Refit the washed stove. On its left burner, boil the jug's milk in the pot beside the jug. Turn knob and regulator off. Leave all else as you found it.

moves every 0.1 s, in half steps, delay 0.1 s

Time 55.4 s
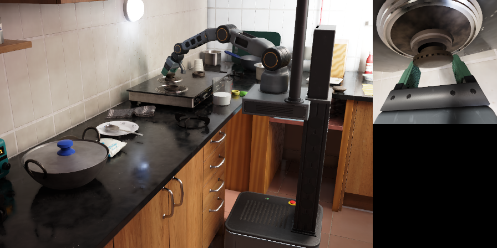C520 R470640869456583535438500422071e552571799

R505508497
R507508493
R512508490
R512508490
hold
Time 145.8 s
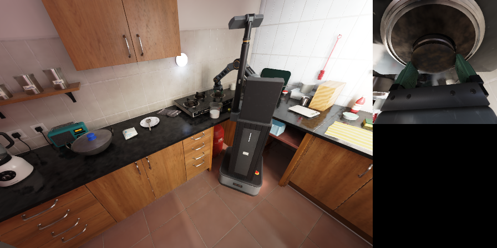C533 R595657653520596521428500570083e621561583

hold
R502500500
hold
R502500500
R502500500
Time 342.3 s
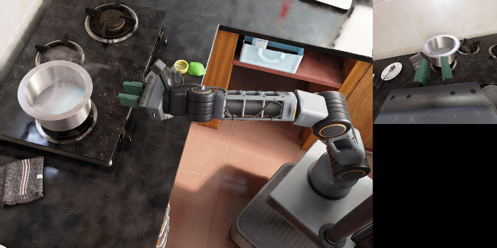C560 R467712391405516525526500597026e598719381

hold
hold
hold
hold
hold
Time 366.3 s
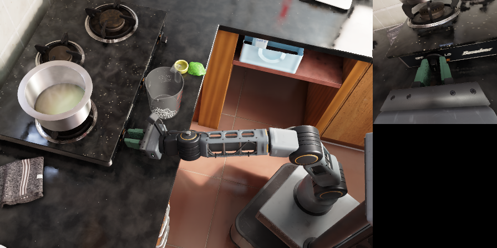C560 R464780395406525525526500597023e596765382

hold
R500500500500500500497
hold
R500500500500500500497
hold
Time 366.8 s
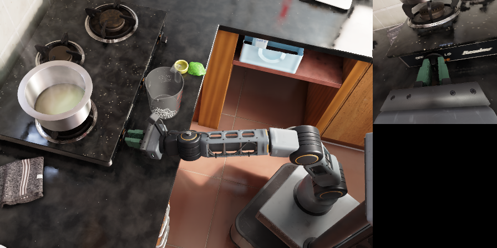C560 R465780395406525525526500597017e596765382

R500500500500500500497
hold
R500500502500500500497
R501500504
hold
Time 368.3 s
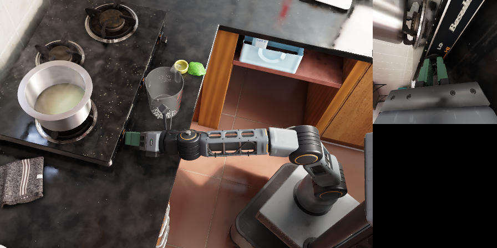C560 R464780395406524524532584543013e596765383

R504500499414524520506
R504500499420522519500
R504498499449514511500
R502498498480504504506
R502498498492500502506
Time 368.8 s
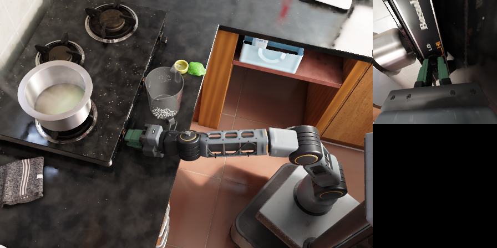C560 R464780396406524525521596483016e596766382

hold
R502498498496500501510
hold
hold
hold
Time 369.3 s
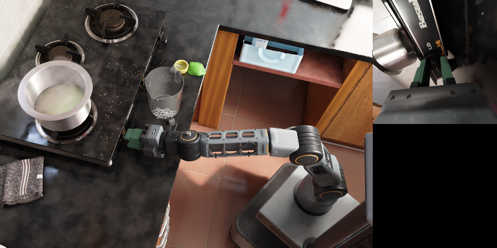C560 R464780395406524525520596481026e596765382

hold
hold
R518496496507498496500
R536492495515496495500
R540488494518496496500
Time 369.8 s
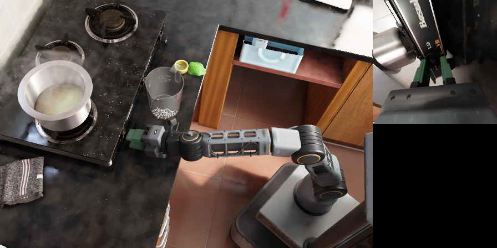C560 R467779395406525524522596485026e598765382

R532494495516496497500
R518498496
hold
hold
hold
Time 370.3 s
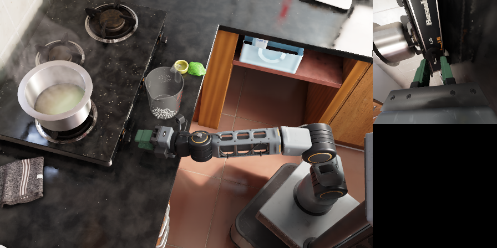C560 R472778394406524524524597494026e604761382

R527492492500500500496
R557484488498502498500
R574482511483516497500
R574492540468530494500
R572500552458540493500
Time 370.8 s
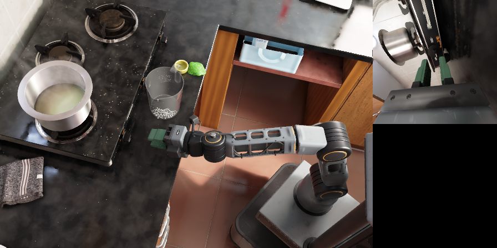C560 R483775393408526528524596487022e613757382

R570508553451542490500
R570518542446540485500
R574524529445538483500
R573530515445536481500
R570534502443530479500
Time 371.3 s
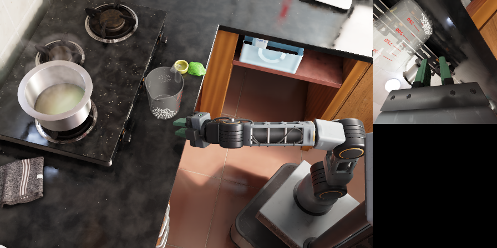C560 R505779406427555541518573434022e625755383

R567540490442526476500
R564548482441524474500
R557558480441522472500
R548562478441520472500
R540566477439520472500
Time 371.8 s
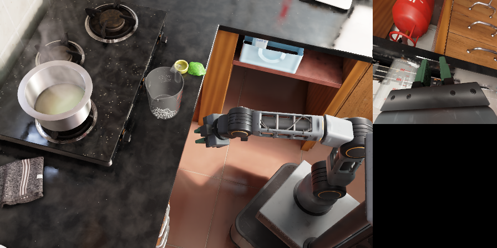C560 R522792402450585517509525404022e631754383

R535570480439520474500
R528572488441522474500
R522572495442524476500
R517576505442528477500
R513578514444530479500
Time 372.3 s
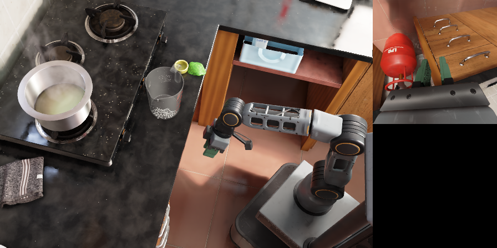C560 R530811398471592474488469406022e626755386

R511580522447534481500
R509582531447538483500
R505578536450542484500
R502574540454546485500
R495564544457548489500
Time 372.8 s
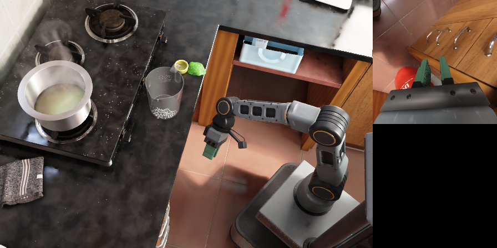C560 R532833406469575441451434443022e615758395

R486556550460550492500
R477548556462554494500
R470542562464556495500
R463536567466558495500
R456530575470558494500
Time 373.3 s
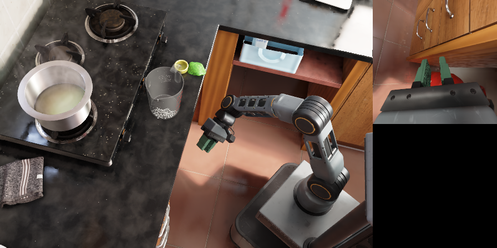C560 R527847421442554439432427501022e606765408

R447522581471558496500
R442516586471560498500
R435508587471560500500
R428500587469558500500
R424488584468558503500
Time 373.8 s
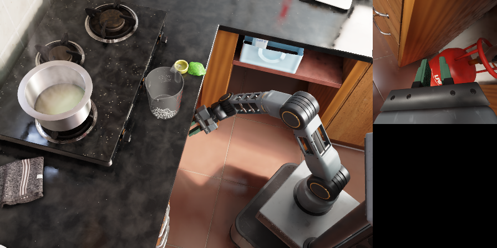C560 R511852444416542466446438557022e599773417

R419478582468556505500
R418470577465554507500
R417468573461552510500
R420466568460550513500
R419468562458548515500
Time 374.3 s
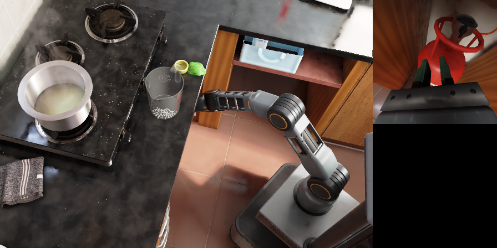C560 R490847466405530500488463592022e591782421

R418470556456544515500
R416474548456538515500
R429478533468526513500
R448486517484514510500
R471490508
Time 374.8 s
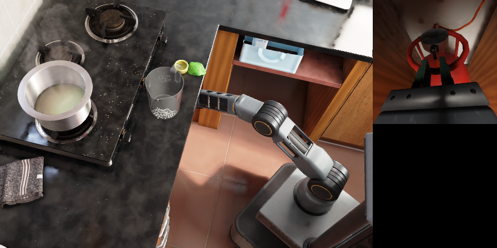C560 R470841479405523522523499597022e581795422

R488494501500502502500
hold
hold
hold
hold
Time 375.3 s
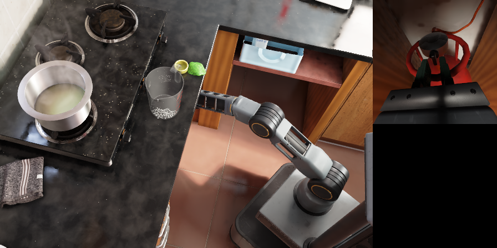C560 R467840480405522524524500597022e579798422

R500498498
hold
R498498498
hold
R500500500
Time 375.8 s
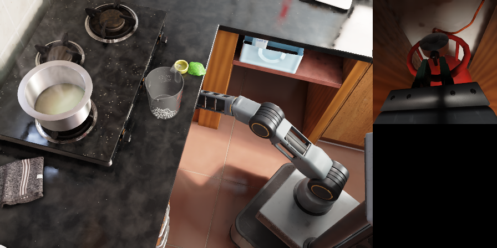C560 R467840479405522524524500597022e579798422

hold
R495500503
R483504506
R477508505
R475508505
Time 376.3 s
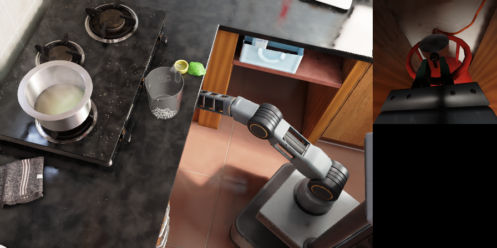C560 R465841480405522524524500597022e578800423

R481504506
hold
hold
R500498500
R500500500500500500497
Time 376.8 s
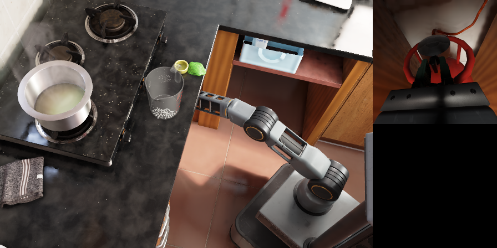C560 R462841481405522524524500597022e576805423

R500500500
R500500500500500500497
hold
R500500500500500500497
hold
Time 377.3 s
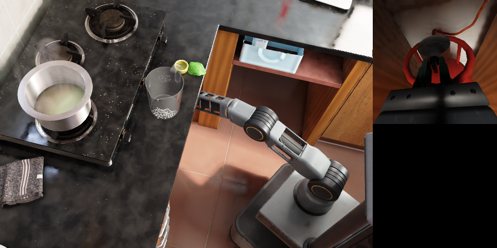C560 R462841481405522524524500597019e576806423

R500500500500500500497
hold
R500500500500500500497
hold
R500498500500500500497
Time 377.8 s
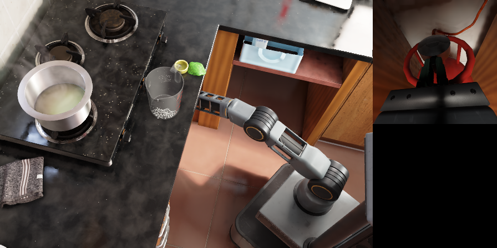C560 R462841481405522524524500597010e576806423

hold
hold
hold
hold
hold
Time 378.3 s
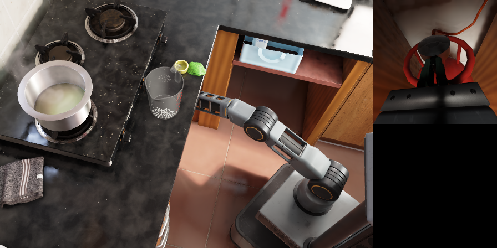C560 R462841481405522524525500597009e576805423

R500498500465508507500
R500498502432516516500
R500498500421518521500
R500498500419520521500
R502500500418520519500
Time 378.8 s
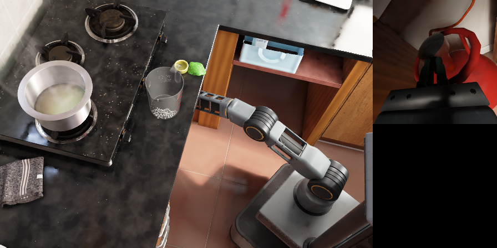C560 R461841481405522523531548582010e576806423

R502500500418520519506
R502500500418520519500
R502498500420522519506
R504498497418522517500
R502498498424518516500
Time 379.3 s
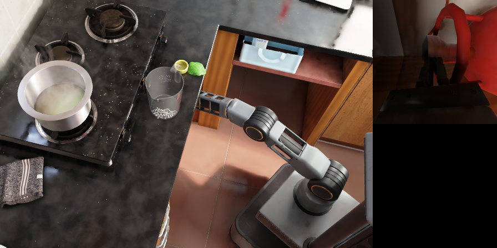C560 R461842481405521523527592527011e575806424

R502498498451510510500
R502498498482504504500
R502498498494502501506
hold
hold
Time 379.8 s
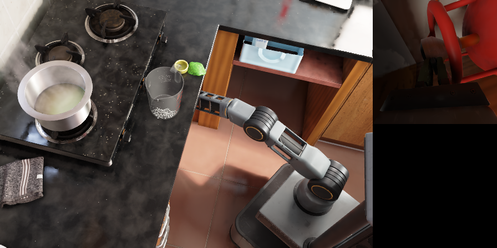C560 R462842482405522524520598492013e576806423

R501498496496502501510
R501498496496502501506
R500502500496500499500
hold
R502500502
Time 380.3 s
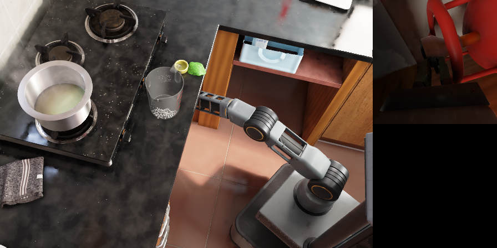C560 R461841481405522524520597489019e576805423

hold
hold
hold
hold
hold
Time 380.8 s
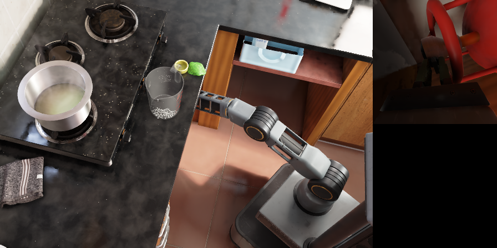C560 R462841481405522524520597489019e576805423

hold
R500502500
R500502498
hold
hold
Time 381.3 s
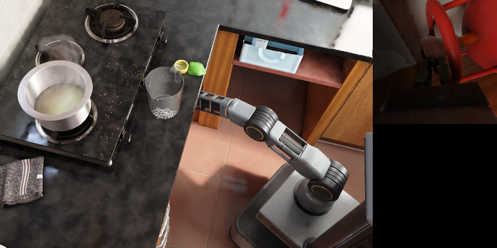C560 R462842481405522524520597489019e576805423

hold
R523496495504500501500
R549490488507500503500
R568486484509498504500
R576490482511498504540
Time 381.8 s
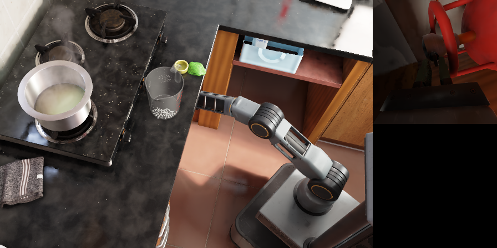C560 R469840479405520524518598492019e579798422

R584488480519498502540
R586490480524496499540
R590494479528496498540
R587494478530494498540
R587494478532494497540
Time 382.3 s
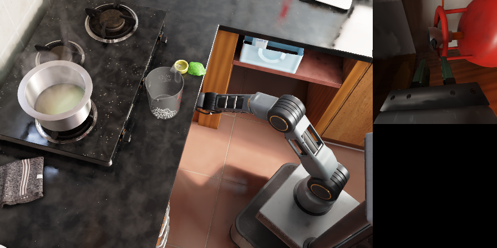C560 R492838473404514525518597514031e591780419

R582494481530496498540
R566496484524496499540
R545498489516496499540
R523500493508498498500
hold
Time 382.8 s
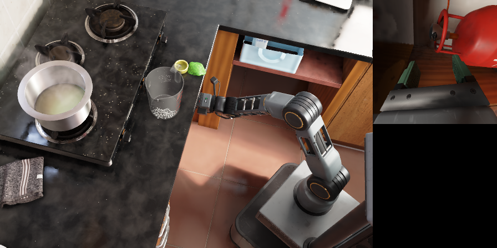C560 R509836469404510524518592534071e601771416

R500500500
hold
hold
hold
hold
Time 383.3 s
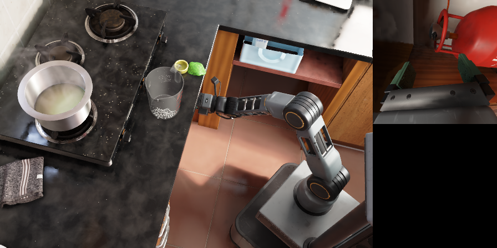C560 R510836469404510524519592535094e601771416

R500500502
hold
hold
hold
hold
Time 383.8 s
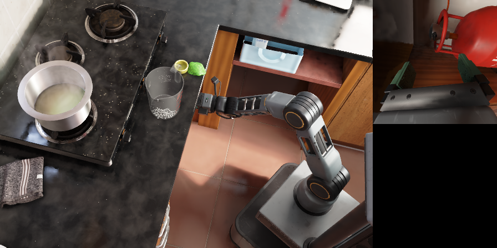C560 R510836469404510524519592535094e601771416

hold
hold
hold
hold
hold
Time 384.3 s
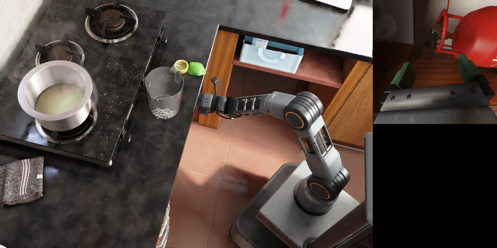C560 R510836469404510524519592535094e601771416

hold
hold
hold
hold
hold
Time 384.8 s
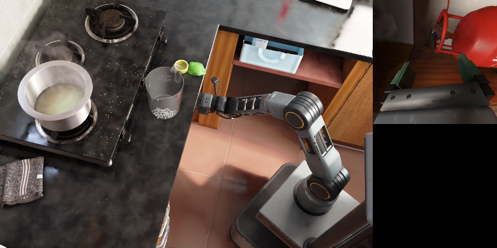C560 R510836469404510524519592535094e601771416

hold
hold
hold
hold
hold
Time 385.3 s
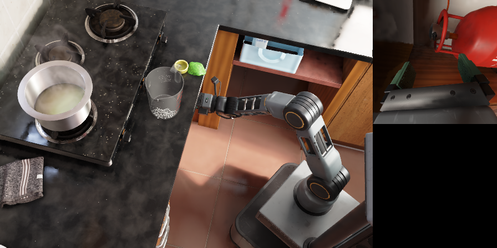C560 R510836469404510524519592535094e601771416

done
